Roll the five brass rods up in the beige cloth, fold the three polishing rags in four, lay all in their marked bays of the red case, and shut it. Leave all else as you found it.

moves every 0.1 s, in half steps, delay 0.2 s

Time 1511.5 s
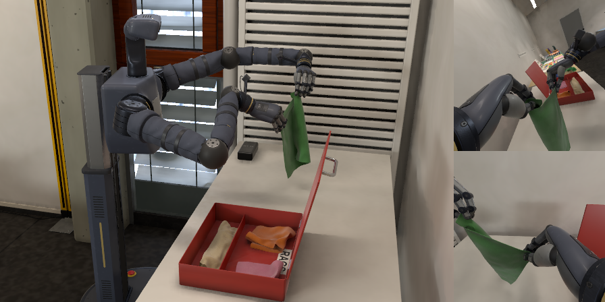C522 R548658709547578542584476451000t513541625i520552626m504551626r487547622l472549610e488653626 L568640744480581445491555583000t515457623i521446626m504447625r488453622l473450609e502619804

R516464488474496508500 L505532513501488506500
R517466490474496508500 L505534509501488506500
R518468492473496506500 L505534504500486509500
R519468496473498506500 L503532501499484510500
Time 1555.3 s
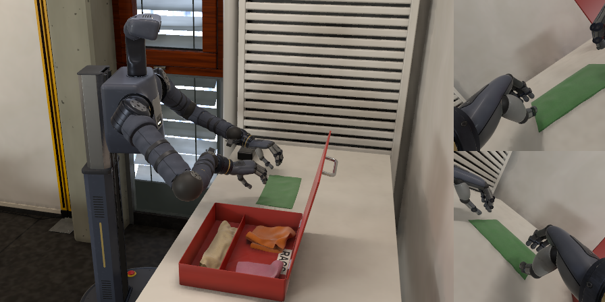C522 R527716706546587520586451516040t515519624i521574625m504575626r487574622l473577610e469675613 L550720756549579464428560534018t515469624i521437625m504437625r487436622l472434609e456688841

R524498514494474510500 L519502494503506501500
R525498516493474508500 L518504495503504501500
R526500517491472508500 L517504497502504499500
R528502521490472506500 L514504497500504500500
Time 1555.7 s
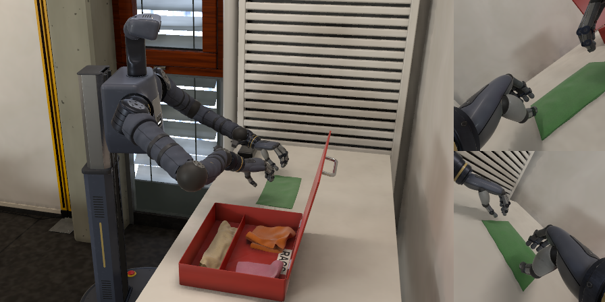C522 R532716709533591525584459535040t515519624i521574625m504575626r487574622l473577610e473666612 L555721754548580464430560539018t515470625i521437626m504437625r487436622l472434609e461686840

R529504523491474505500 L514504497500504500500
R527504524492474507500e542442533 L514504497502504499500
R527506524491472508500 L512504498
R527508524490472506500 L511504496502502499500
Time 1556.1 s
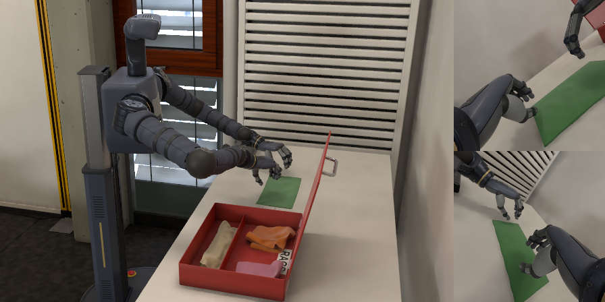C522 R538717714523594525577467555040t515519624i521574625m504575626r487574622l473577610e480657616 L558722753547580463431560541018t515470625i521437626m504437625r487436622l472434609e465685839

R527508526490474506500 L510504497502504499500
R527510526490474506500 L507506496503504501500
R524512526490474506500 L508506498503504501500
R526510525491474505500 L506506499
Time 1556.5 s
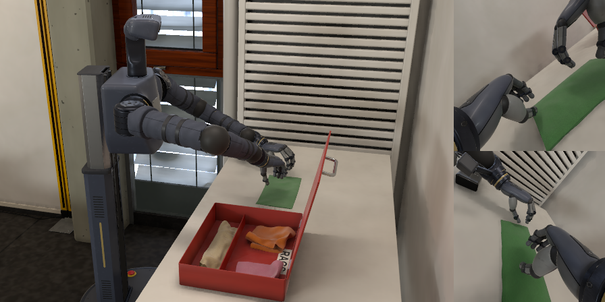C522 R544719719513597521565475572040t515519624i521574625m504575626r487574622l473577610e490641628 L561723752547580463433559544018t515470625i521437626m504437625r487436622l472434609e467684837

R527508524491474505500e523442616 L503506498500502500500
R520514523489474504500e515488583 L500508500500502500500
R514524520484474504500e511514560 L500508500502502499500
R513530518484474504500e511530551 L499510498
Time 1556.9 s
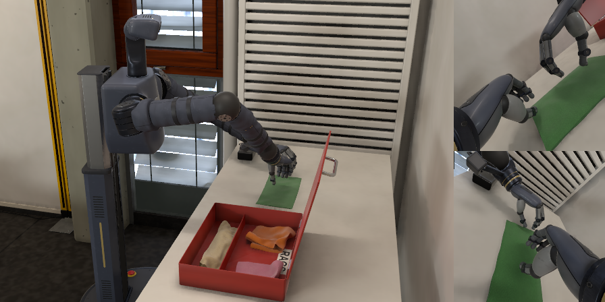C522 R550721725506598517549483585040t515519624i521574625m504575626r487574622l473577610e498623653 L562725752545581463433558546018t515470625i521437626m504437625r487436622l472434609e469683837

R514532520485476502500e509538543 L501508497
R508530518488482500500e508536539 L500508500
R505520513491488500500e503524526 L500506500
R503510505496492500500e501514513
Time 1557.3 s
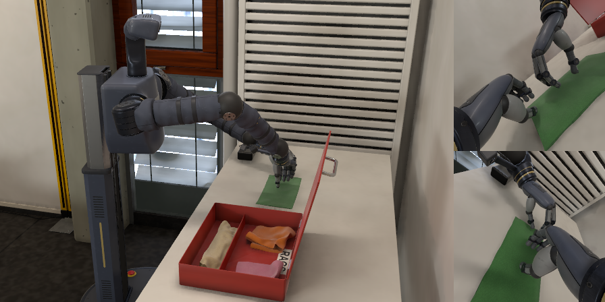C522 R553727729501600506532494595040t515519624i521574625m504575626r487574622l473577610e500629665 L562727752545581463434558547018t515470625i521437626m504437625r487436622l472434609e469684836

L499500498
hold
hold
hold
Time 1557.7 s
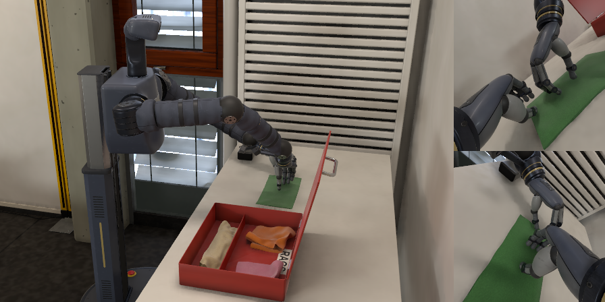C522 R553730730500600502525498597040t515519624i521574625m504575626r487574622l473577610e501633669 L562727752545581463434558547018t515470625i521437626m504437625r487436622l472434609e469685836

Rt497484500i500492501m499490501r500489500l500493500
Rt496478501
Rt496479500i500491501m500489500r500489500
Rt497483498i500491499m501492498r500493499
Rt498489497i500493499m501495499
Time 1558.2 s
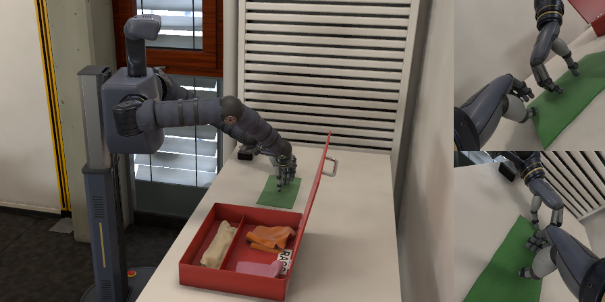C522 R553730730500600502526498597049t512503625i521568626m503566627r487565622l473571610e501633669 L562727752545581463434558547018t515470625i521437626m504437625r487436622l472434609e469685836

hold
Rm500499500
hold
hold
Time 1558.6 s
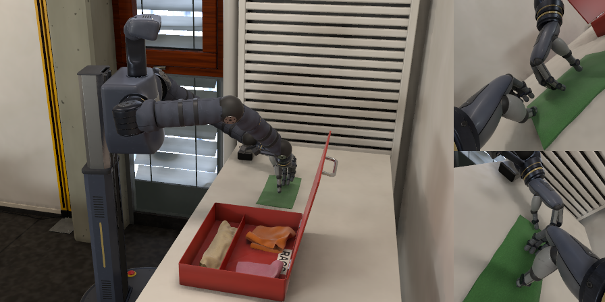C522 R553730730500600502526498597056t510489623i521560625m504560625r487560621l473570610e501633669 L562727752545581463434558547018t515470625i521437626m504437625r487436622l472434609e469685836

R500502500 L500502500
R500504500 L500504500
R498506501e501510495 L500504500
R498508501e501514490 L500506500
R499508498e502514492 L500506500
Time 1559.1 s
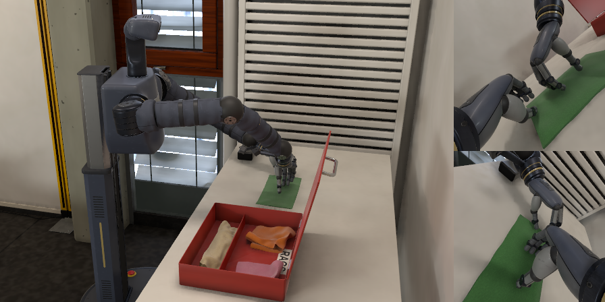C522 R553731730500600502526498597056t510489622i521560625m504560625r487560621l473570610e501633669 L562728752545581463434558547018t515470625i521437626m504437625r487436622l472434609e469685836

R499508498e500510491 L500506500
R500506500e501512495 L500504500
R500508500 L498504501
L500504500
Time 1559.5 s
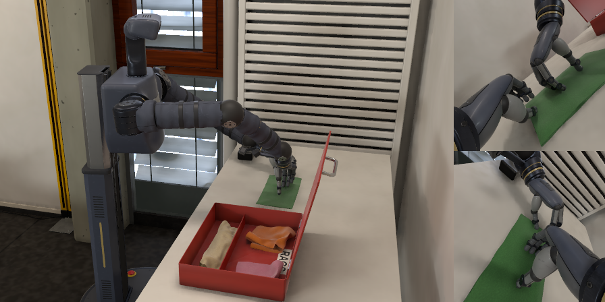C522 R553732730500600502526498597056t510489622i521560625m504560625r487560621l473570610e501635667 L562729752545581463434559547018t515469624i521437626m504437625r487436622l472434609e469686835

R499508498500500500500
hold
Lt500502500
hold
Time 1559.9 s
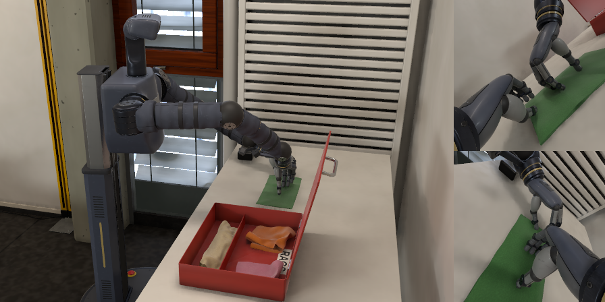C522 R553732731501600503526497597055t510489622i521559625m504559625r487560621l473570610e501636666 L562729752545581463434559547017t515468624i521437626m504437625r487436622l472434609e468686835

hold
Rt504521502
Rt504523502 Lt500503501
Rt504522501
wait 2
Lt500503501
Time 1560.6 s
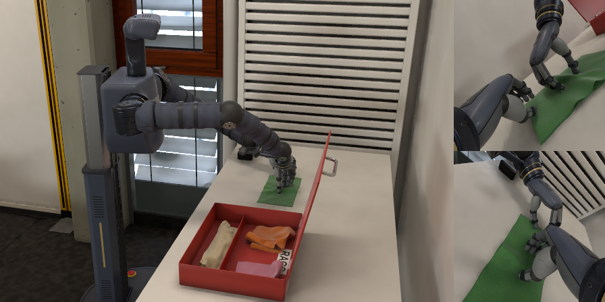C522 R553732730501600502526498597040t512505624i521560625m504560625r487560621l473570610e501636666 L562729752545581463434559547017t515469624i521437626m504437625r487436622l472434609e468686835

hold
Lt500504501
Lt500504500
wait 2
Lt500504501
Rt503517501
Rt502519502
Rt502519501 Lt500504501
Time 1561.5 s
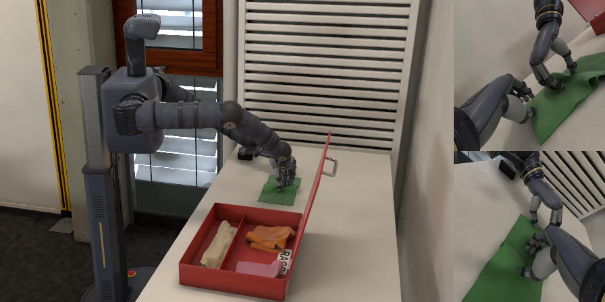C522 R553732730501600502526498597034t513510624i521560625m504560625r487560621l473570610e501636666 L562729752545581463434559547018t515469624i521437626m504437625r487436622l472434609e468686835

Rt503520499 Lt500504501
R498512501
hold
hold
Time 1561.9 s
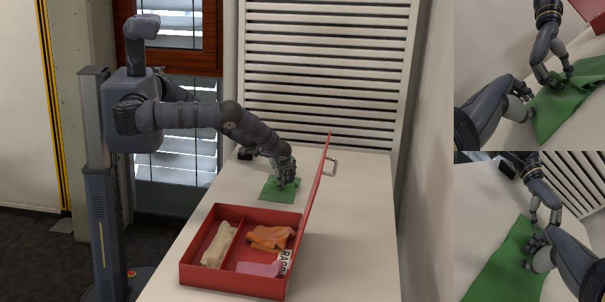C522 R553731730501600502526498597017t515528626i521560625m504560625r487560621l473570610e501636666 L562729752546581463434559547018t515470624i521437626m504437625r487436622l472434609e468686835

hold
hold
hold
Rt499500500i500495500m500494500r500496500l500495500
hold
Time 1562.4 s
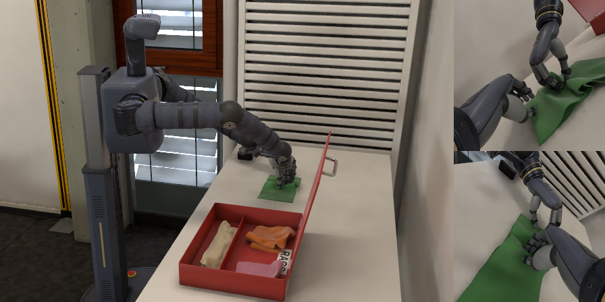C522 R554732730501600502526498597009t516536625i521560625m504561626r487560621l473570610e501636666 L562729752545581463434558547018t515469624i521437626m504437625r487436622l472434609e468686835

R498508501i500494500r500495500l500494500
R498508501i500494500m500493499r500495500l500494499e499510489 Lt500505501
Ri500494500m500493499r500495500l500494500
Ri500493499m500493499r500495500l500494500
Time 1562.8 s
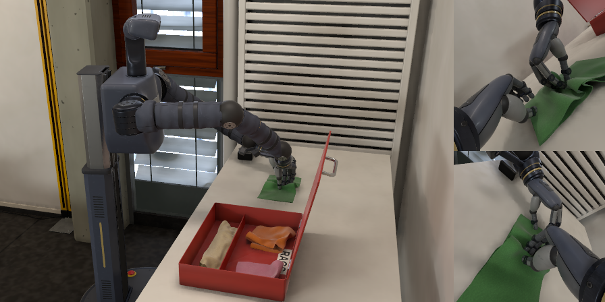C522 R553731730501600502526498597007t516535625i521555626m504557626r487556621l472564610e501636666 L562729752545581463434559547018t515469624i521437626m504437625r487436622l472434609e468686835

Rt500507498i499495498m500496498r500494500l500492500
Rt501518495i499491497m500494497l500489500
Rt502527490i498487495m501492496
Rt503529488i499485493m501491495
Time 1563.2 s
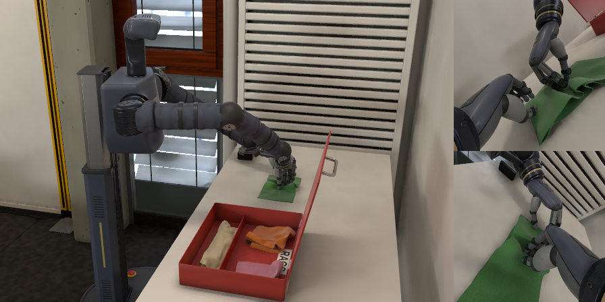C522 R553731731501600502526498597003t515534625i521551626m504554626r487550622l472556609e501637665 L562729752545581463434559547018t515469624i521437626m504437625r487436622l472434609e468686835

Rt503528488
Ri500484493
Rm500493497
hold
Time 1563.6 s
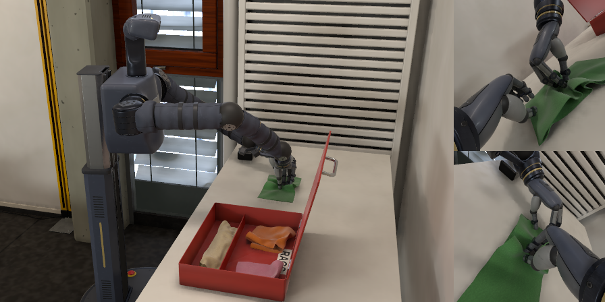C522 R553732730501600502526498597000t514538624i519552626m505552625r487548622l472549610e501637665 L562729752545581463434559547018t515470624i521437626m504437625r487436622l472434609e469686835

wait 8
L501498502
L501490502
R500506500e500508496 L501482502
R500504500e500510493 L500476504t500501500
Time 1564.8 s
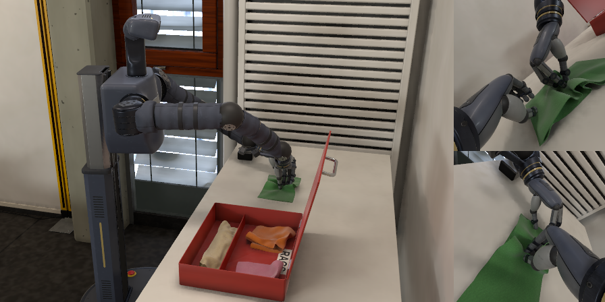C522 R553732730501600502526498597000t513538624i518552626m504552625r487548622l472549610e501637665 L562729752545581463434558547020t515471625i521437626m504437625r487436622l472434609e468686835

R500502500e500508491 L499478505498504501500t500497499
R500498500e501506495 L500480507498506501500t500496499
R500492500e499496494 L499482510498508501500
R499486498e500494493 L497484515498512501500
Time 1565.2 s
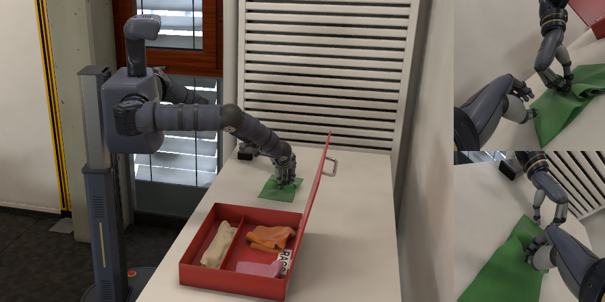C522 R553731730501600502526498597000t513538624i518552626m504551625r487547622l472549610e501638664 L562724753545581462434558548021t515472625i521437626m504437625r487436622l472434609e469682838

R499480498e499490489 L495486519498514501500
R499476498e498486488 L494486522499512503500
R500470500e499484489 L493486525499512503500
R500470500e498486488 L494490526498512501500
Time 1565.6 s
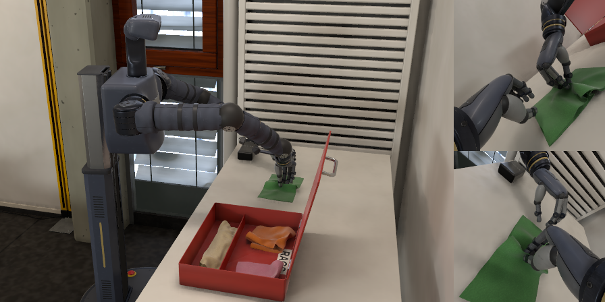C522 R553728730501600502526498597000t513538624i518552626m504552625r487547622l472549610e501637662 L560721756540581457438558553019t515470624i521437626m504437625r487436622l472434609e471674841

R500474500 L495496524498510501500
R500480500 L497496515498508501500
R500490500 L498498508
R499498498
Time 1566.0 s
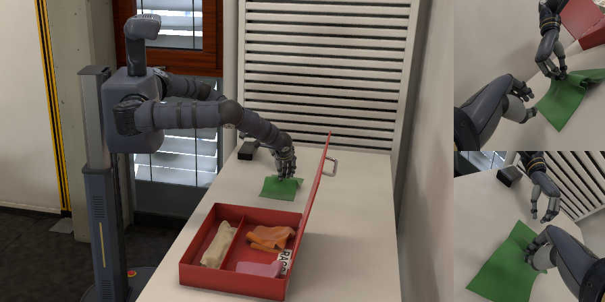C522 R553722730501600502526498597000t513538624i518552626m504552625r487547622l472549610e500633659 L559719761536581453442559557019t515470624i521437626m504437625r487436622l472434609e472666844

hold
hold
hold
R500492500e500500496 L499496503500502500500
R500486500e499500489 L500494507500504500500
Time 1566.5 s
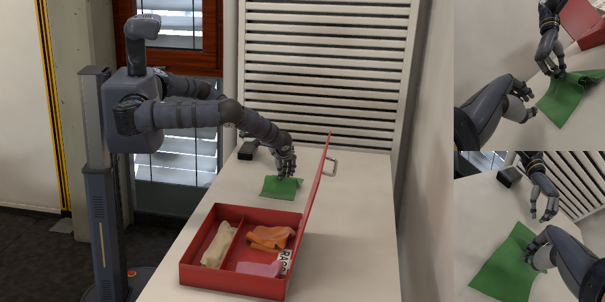C522 R553721730501600502526498597000t513538624i518552626m504552625r487547622l472549610e500632659 L559719762535581453443558557019t515470624i521437626m504437625r487436622l472434609e472665845

R500478500502502499500e498496485 L499492510500506500500
R499474498e496494481 L497488511498506501500
R499470498502500499500e496494481 L497488515499506503500
R499470498503500501500e495490482 L496488516499506503500
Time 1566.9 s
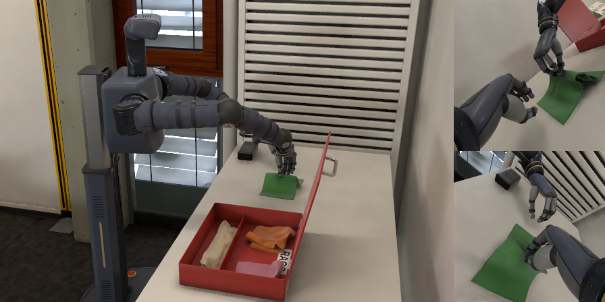C522 R553718730501600503527497596000t513538624i518552626m504552625r487547622l472549610e500632657 L559717764534581452445559559019t515470624i521437626m504437625r487436622l472434609e472663845

R499470498503502501500e496494481 L496488516500508500500
R499472498502502499500e496490484 L495490515500508500500
R498472497502500499500 L496488514498508501500
R499470498504500500500 L495488512499506503500
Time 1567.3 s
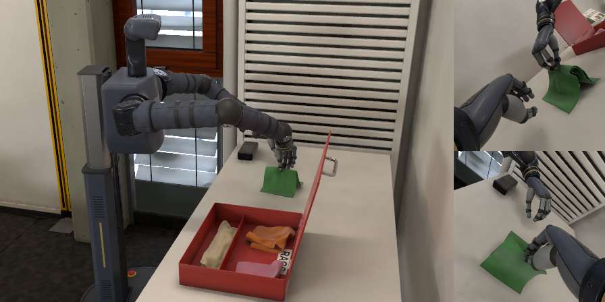C522 R553711730501600504527495596000t513538624i518552626m504552625r487547622l472549610e499630653 L558715767530581450447558562019t515470624i521437626m504437625r487436622l472434609e472659847

R501470497 L495490515501506502500
R499472494502502499500 L494488513500506500500
R497472495503502498500 L492488514498506501500
R497470495 L492488514498508501500
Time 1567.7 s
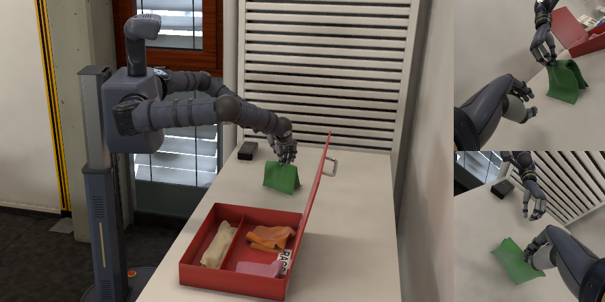C522 R553705729502600507528493596000t513538624i518552626m504552625r487547622l472549610e498627650 L557713770527581448450558564019t515470624i521437626m504437625r487436622l472434609e472655848

R497470495503500501500 L492490514500508500500
R499472494504500500500 L493490511501506502500
R499478494 L494490510499504503500
R498484497502502499500 L495494507498504501500
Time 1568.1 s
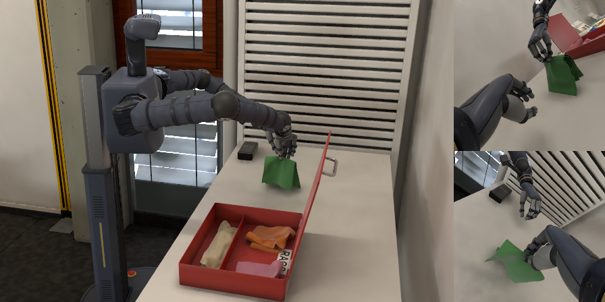C522 R553698728503600509528491595000t513538624i518552626m504552625r487547622l472549610e497623648 L555710773524581446453558566019t515470624i521437626m504437625r487436622l472434609e471653849

R499492498
hold
hold
hold
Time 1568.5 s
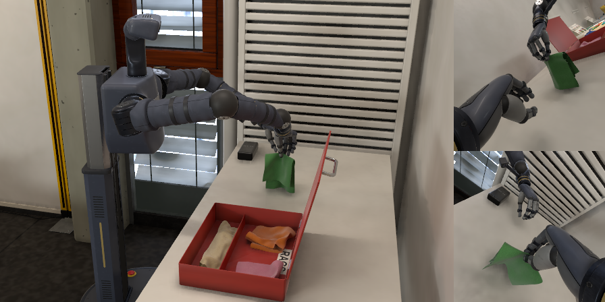C522 R552696728503599510529489595000t513538624i518552626m504552625r487547622l472549610e496621646 L554709774522581445454558567019t515470624i521437626m504437625r487436622l472434609e470652849

hold
hold
hold
hold
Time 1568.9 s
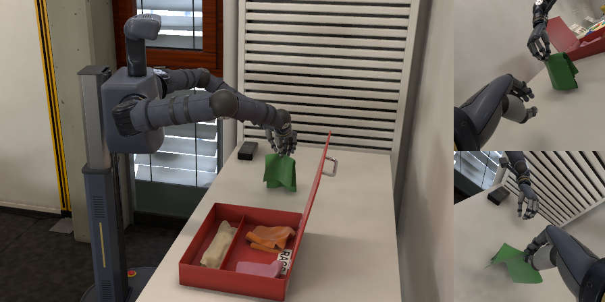C522 R552696727503599510529489595000t513538624i518552626m504552625r487547622l472549610e496621646 L554709774522581445454558567019t515470624i521437626m504437625r487436622l472434609e470652849

hold
hold
hold
hold
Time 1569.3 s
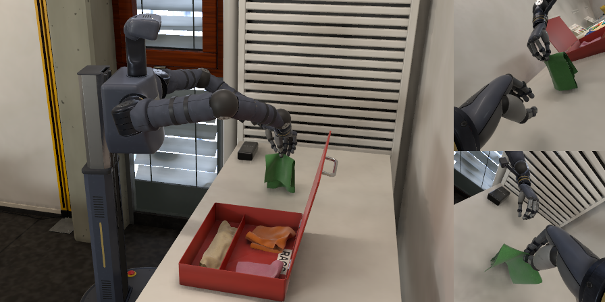C522 R553696727503599510529489595000t513538624i518552626m504552625r487547622l472549610e496621646 L554709774522581445454558567019t515470624i521437626m504437625r487436622l472434609e470652849

hold
hold
hold
hold
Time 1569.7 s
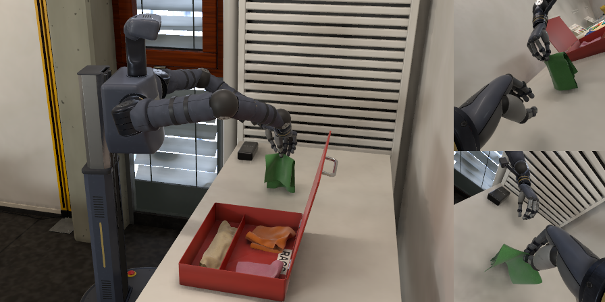C522 R552696727503599510529489595000t513538624i518552626m504552625r487547622l472549610e496621646 L554709774522581445454558567019t515470624i521437626m504437625r487436622l472434609e470652849

hold
hold
hold
hold
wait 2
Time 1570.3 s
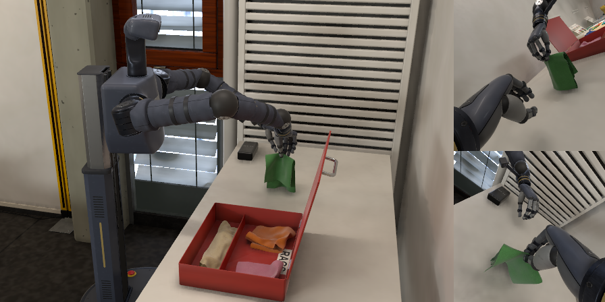C522 R552696727503599510529489595000t513538624i518552626m504552625r487547622l472549610e496621646 L554709774522581445454558567019t515470624i521437626m504437625r487436622l472434609e470652849

hold
R496488493504502500500
R492478486510506497500
R488466479515508494500
R484460472518510492500
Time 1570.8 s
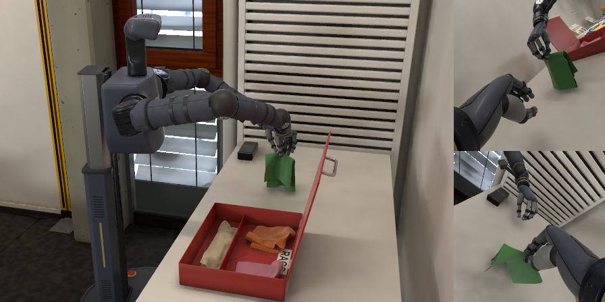C522 R552694727504599513530487594000t513538624i518552626m504552625r487547622l472549610e495621644 L554709774522580445454558567019t515470624i521437626m504437625r487436622l472434609e470652849

R481458467521512493500
R480460465521512493500
R482466464521512493500
R484468463519512494500
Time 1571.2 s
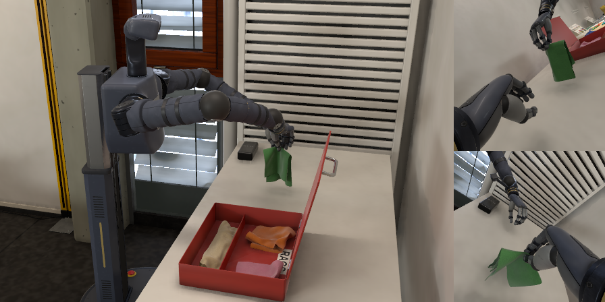C522 R549685721511596526537472589000t513538624i518552626m504552626r487547622l472549610e489618632 L554709774522580445454558567019t515470624i521437626m504437625r487436622l472434609e470652849

R484474461516516496500
R483476459511520499500
R481476455507522500500
R482476453505522501500
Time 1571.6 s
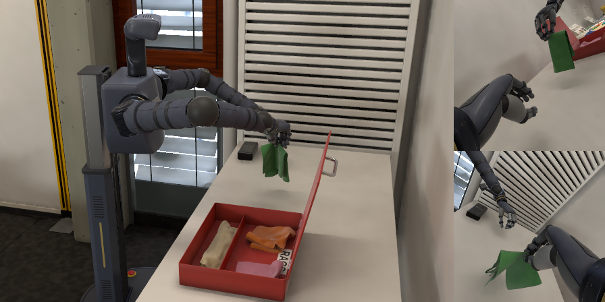C522 R546679713520591536545459579000t513538624i518552626m504552626r487547622l472549610e481618619 L554709774522581445454558567019t515470624i521437626m504437625r487436622l472434609e470652849

R481478451505524501500
R482480448506524503500
R483482445506524503500
R483484445505524501500
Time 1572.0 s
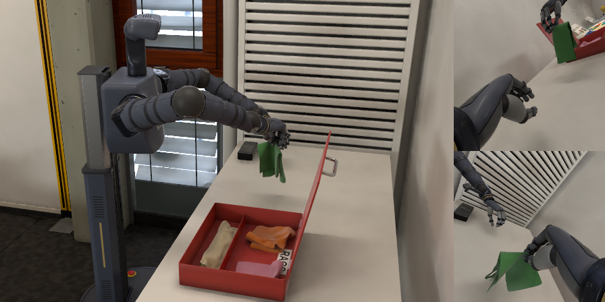C522 R542673702526589537558455568000t513538624i518552626m504552626r487547622l472549610e471609613 L554709774522580445454558567019t515470624i521437626m504437625r487436622l472434609e470652849

R483486450504522502500
R484490456504520502500e460490479
R487494457503520501500e460514466
R485498453501522502500e459524464
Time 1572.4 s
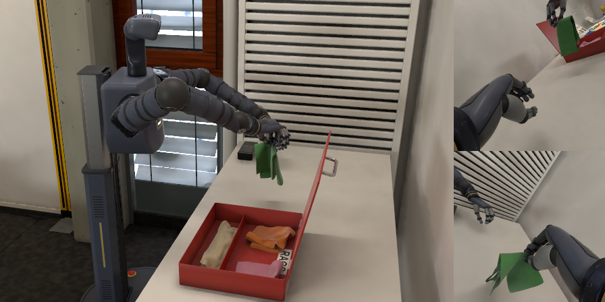C522 R538670691531588536570453554000t513538624i518552626m504552626r487547622l472549610e460602608 L554709774522580445454558567019t515470624i521437626m504437625r487436622l472434609e471652849

R483500454499524503500e457520465
R482500457498524504500e463522471
R482500457498524504500e463518475
R484500456496524505500e465516479
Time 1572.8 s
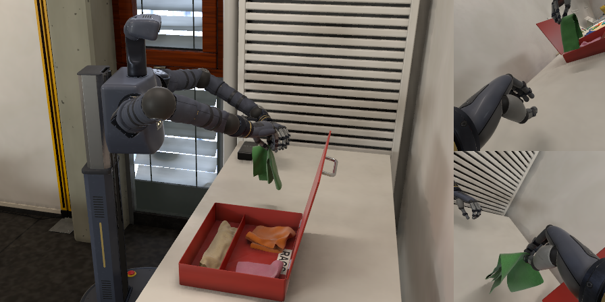C522 R535669680535588531579454541000t513538624i518552626m504552626r487547622l472549610e451607601 L554709774522581445454558567019t515470624i521437626m504437625r487436622l472434609e470652849

R484500456495524503500e466516480
R485498458495524503500e468520481
R483498459496524505500e471524482
R483500459498524504500e472526484
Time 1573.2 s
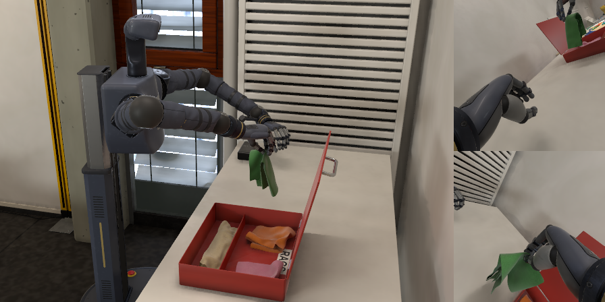C522 R531670670538590522586457527000t512538624i518552626m504552626r487547622l472549610e443611595 L554709774522581445454558567019t515470624i521437626m504437625r487436622l472434609e470652849

R485500458497524502500e471530482
R485500458495524503500e478534485
R486500455496526505500e478534485
R486500455496526505500e479530487
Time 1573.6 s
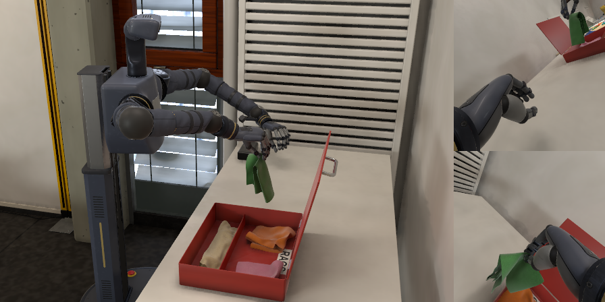C522 R528669661539591512591460511000t512538624i518552626m504552626r487547622l472549610e436618591 L554709774522581445454558567019t515470624i521437626m504437625r487436622l472434609e470652849

R486500455497522502500e479534491
R487500452497518502500e473540490
R486500448498514504500e463546487
R484500444499512505500e459550489
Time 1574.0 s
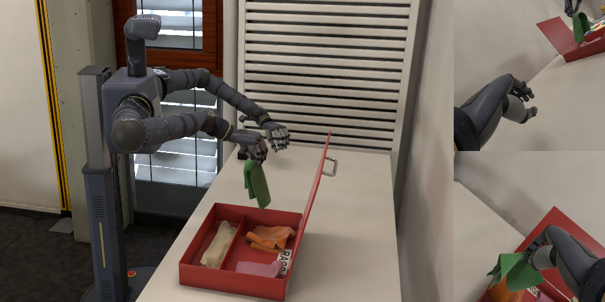C522 R524670650538592503592462496000t512538624i518552626m504552626r487547622l472549610e431625589 L554709774522581445454558567019t515470624i521437626m504437625r487436622l472434609e470652849

R484500444498510504500e457548493
R483502443498508504500
R485502442499508503500
R484504440499508503500
